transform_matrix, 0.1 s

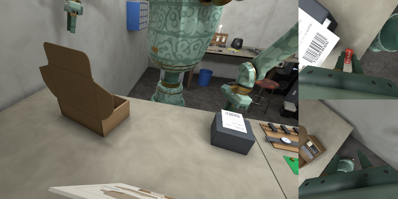R 515 -213 292, 24 1 -97, 9 -100 1, 55. L 23 420 25, 13 -6 -99, -46 -89 -1, 21. Base. Camera 609 679 414, -47 -71 -53, -85 52 6
right matrix: 0.967 0.093 0.238 0.515 0.093 -0.996 0.014 -0.213 0.238 0.009 -0.971 0.292; gripper: 0.055
left matrix: 0.881 -0.456 0.130 0.023 -0.452 -0.890 -0.060 0.420 0.143 -0.006 -0.990 0.025; gripper: 0.021
base: 0.000 0.000 0.000

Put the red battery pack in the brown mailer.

right matrix: 0.967 0.094 0.238 0.515 0.093 -0.996 0.015 -0.213 0.239 0.008 -0.971 0.293
left matrix: 0.881 -0.455 0.132 0.035 -0.451 -0.890 -0.060 0.400 0.145 -0.007 -0.989 0.051; gripper: 0.000
